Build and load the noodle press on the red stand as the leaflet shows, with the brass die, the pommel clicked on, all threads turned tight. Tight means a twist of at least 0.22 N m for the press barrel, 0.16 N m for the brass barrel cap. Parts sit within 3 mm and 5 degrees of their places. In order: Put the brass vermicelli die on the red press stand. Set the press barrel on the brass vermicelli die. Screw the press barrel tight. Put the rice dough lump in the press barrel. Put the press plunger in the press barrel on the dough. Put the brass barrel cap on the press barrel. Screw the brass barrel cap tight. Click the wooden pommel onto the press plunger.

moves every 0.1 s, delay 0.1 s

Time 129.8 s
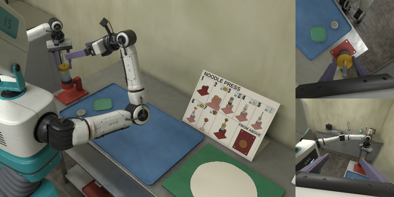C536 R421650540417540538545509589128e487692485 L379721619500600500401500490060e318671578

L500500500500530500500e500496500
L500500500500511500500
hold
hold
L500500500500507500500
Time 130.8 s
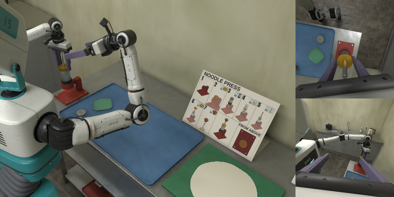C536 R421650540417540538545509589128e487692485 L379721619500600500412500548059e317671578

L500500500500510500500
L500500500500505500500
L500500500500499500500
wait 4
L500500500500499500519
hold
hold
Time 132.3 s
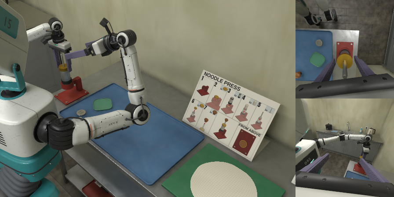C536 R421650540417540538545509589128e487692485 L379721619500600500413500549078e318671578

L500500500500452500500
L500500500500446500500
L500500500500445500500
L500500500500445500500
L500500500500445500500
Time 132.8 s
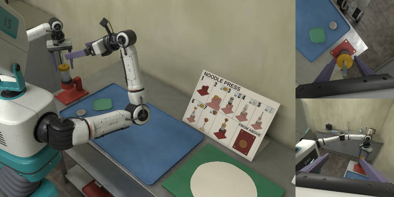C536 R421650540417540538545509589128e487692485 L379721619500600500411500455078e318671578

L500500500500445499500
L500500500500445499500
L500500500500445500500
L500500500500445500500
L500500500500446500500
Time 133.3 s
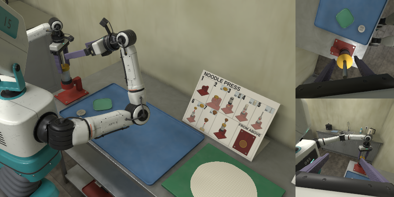C536 R421650540417540538545509589128e487692485 L379721619500600500495500400078e318671578

L500500500500446500500
L500500500500445500500
L500498500501456498500
L501493500503478496500
L503489501506495494500
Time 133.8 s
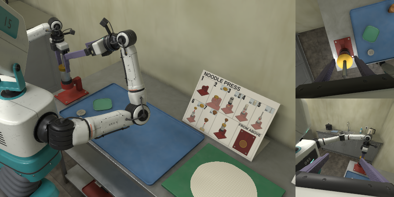C536 R421650540417540538545509589128e487692485 L379720619502600502569500428078e316671578

L508486503508501493500
L518489507508504492500
L532495513507506493500
L544502512506507495500
L550509506505507495500e528500499
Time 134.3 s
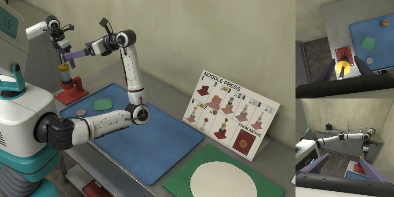C536 R421650540417540538545509589128e487692485 L392716624516598515564501423078e318670578

L551513499506506494492e524504499
L550515492507505492500
L550517487507505491500
L548517483507505490500
L547517481507505489500
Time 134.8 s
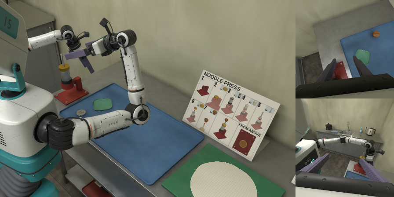C536 R421650540417540538545509589128e487692485 L419724619531592524556502417070e329675578

L547517480507505489500
L547517478507505489500
L546517477507505488500
L545517478507505488500
L545517478506504488500
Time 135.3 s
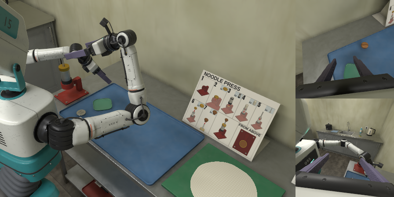C536 R421650540417540538545509589128e487692485 L445734607552580531549502413070e336684576

L546517478506504487500
L546517479506504487500
L545516480505504488500
L544517481505504488500
L540518484505503488500
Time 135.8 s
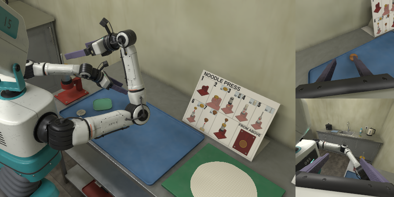C536 R421650540417540538545509589128e487692485 L470743595571562533542501409070e347697571

L532519488504502490500
L523517494503502492500
L513515499502501495500
L505512502
L502506501
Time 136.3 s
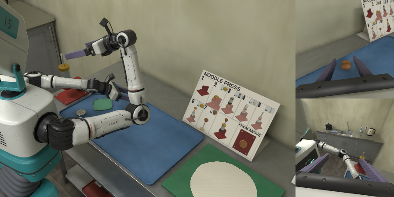C536 R421650540417540538545509589128e487692485 L481752591579552534539500408070e354707564

hold
hold
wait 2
L502507502e503499498
L504514503
L506518503
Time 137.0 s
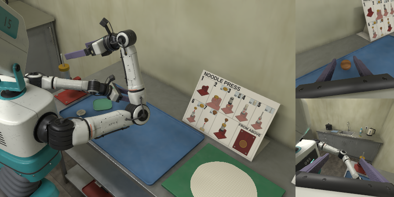C536 R421650540417540538545509589128e487692485 L482754592578552534540500408070e356707563

L506519502
L505517502
L504513502
L503509501
L502507501
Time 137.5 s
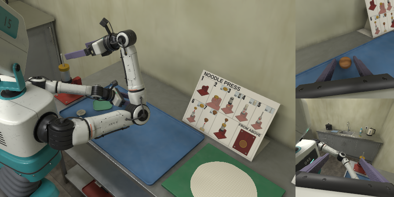C536 R421650540417540538545509589128e487692485 L485763593579552534539500408070e360710559

L501504501
hold
hold
L500500499500500500468
hold
hold
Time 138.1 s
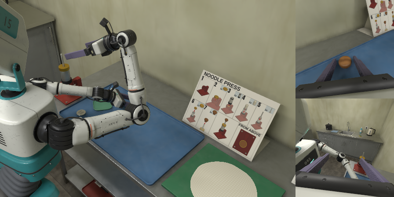C536 R421650540417540538545509589128e487692485 L485764593578552534539500408070e361711558

L500500501
hold
hold
hold
hold
L499490500
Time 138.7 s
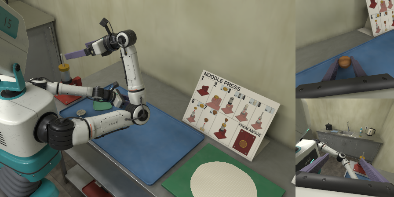C536 R421650540417540538545509589128e487692485 L485764593578552534540500408048e361711558

L496479501500499500500
L485471505500498500500
L473467509500496500500e470488523
L463467512499496500500e463487525
L457470513499496500500e459488523
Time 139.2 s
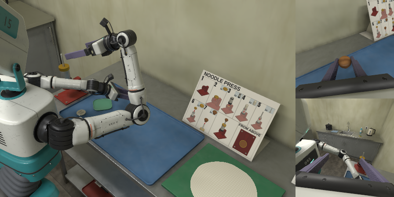C536 R421650540417540538545509589128e487692485 L475749596577552538544500410048e348706568

L455472514500496500500e457487520
L454473514500496501500
L454473514499495501500
L454473514499495500500
L454472514500494500500e461485507
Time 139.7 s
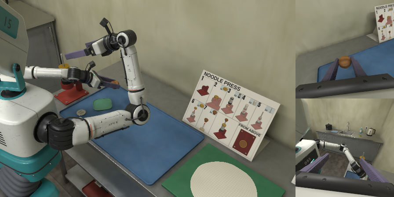C536 R421650540417540538545509589128e487692485 L449734604573552544552499414048e325699576

R499501501500500500460 L454471514500494501500e462482505
R496506507500502500460 L455470513500494501500e463481503
R492512515501503500460 L455470512500493500500
R487518525502505500500 L455469512500493500500
R483523532502507499500 L455468513500493500500
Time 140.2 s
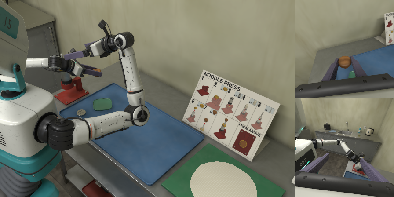C536 R418655546418539543549508587107e486696486 L425717611567552553562500421048e304690577

R481527536502508499460 L456469512500493501500
R480529538502508500460 L456468511500494501500e467482492
R480530539502508500476 L456467511500494500500e467481490
R479529538502508500500 L456468511500494500500
R479529539502509501500 L457469511500494500500
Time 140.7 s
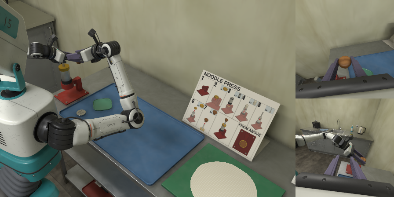C536 R407671567426539555561504579044e480705490 L400699617560552561571500429048e286681572

R480529539503509501500 L458470511500494500500
R480530538502508500500 L462475509500494500500
R480530538502509500500 L469483507500495500500
R480530539502510501500e477518510 L479496505500496500500
R480531538502510501500 L489505503500497500500
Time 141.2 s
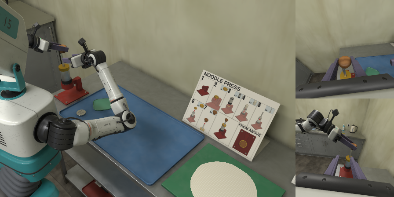C536 R395687588435536568573502569044e470714495 L382689621555552566577500436048e275678566

R481532537503510501500 L496506502
R481531537503509501500 L499503501
R481529536502509501500
R482527535502508500500
R483523532502506500500
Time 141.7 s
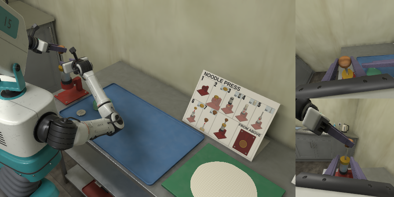C536 R385704608446532578583500556044e455721500 L381690622554552567578500437048e274679565

R484518529501505500500
R487513525
R489509521500502500500
R492506516
R494504511
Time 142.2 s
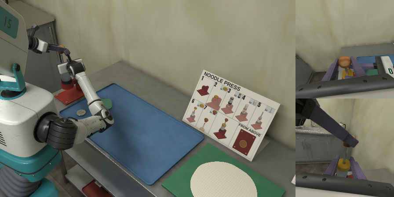C536 R377710620450531581585500552044e445720506 L381690622554552567578500437048e274679565

R497502506
hold
hold
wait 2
L499500500
R500500500500500500460
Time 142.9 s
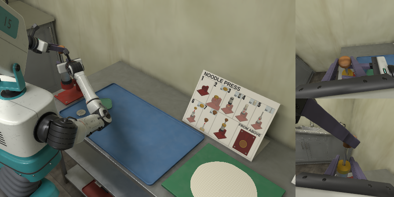C536 R376711622450531581585500552044e444719507 L381690622554552567578500437048e274679565

R500500500500500500460
R500500500500500500460
hold
R500500500500500500464
hold
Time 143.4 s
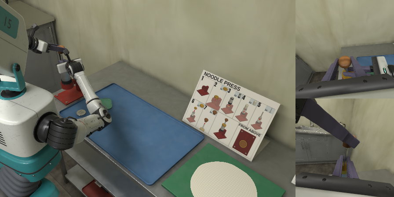C536 R376711622450531581585500552011e444719507 L380690622554552567578500437048e274679565

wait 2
R500499500 L500501500
R500498500 L500503500
R500496500 L500505500
R500494500 L500506500
R499495499 L500506500
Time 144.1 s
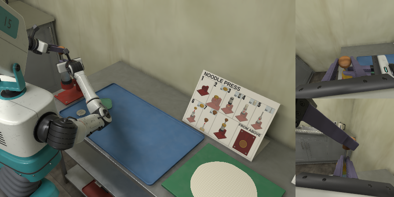C536 R377710622451531581585500552011e444719507 L381692622554552567578500437048e273679565

R499495500 L500506500
R500495500 L499505500
R500495500 L499505499
R500493500 L500508499
R500491500 L500510500
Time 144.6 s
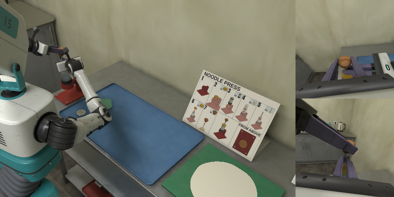C536 R376709622451532581585500552011e444718507 L381693622554550567578500437048e273680565

R500490500 L500512500
R499488499 L499515499
R499488499 L499517499
L499519499
L499521499
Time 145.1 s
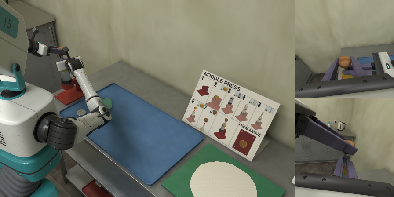C536 R376709622451534581585500552011e444717508 L381693622555548568578500437049e272681564

R500488499
hold
hold
R500492499 L500515498
R500495500 L499513498
R500498500 L500511499
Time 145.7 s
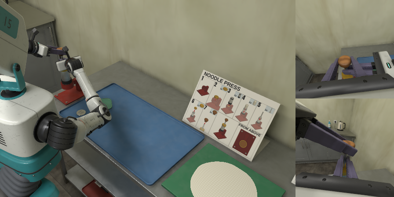C536 R376709622451533581585500552011e444717508 L381694622555549568578500437048e272681564

R500502500 L500508499
R500505499 L500505499
R500507499 L500502499
R501507500 L500501500
hold
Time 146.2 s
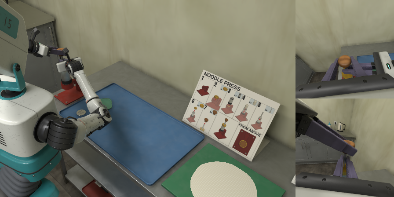C536 R376710622451531581585500552011e444719507 L380695622553552567578501437048e273681565

hold
hold
L500501500
R500504500500500500529 L500504500499500499524
R500503500
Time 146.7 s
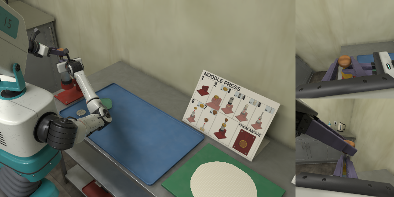C536 R376710622451531581585500552011e444719507 L380696622553552567578500437048e273681565

hold
hold
L500501500500500500500
hold
R501500499 L499500499
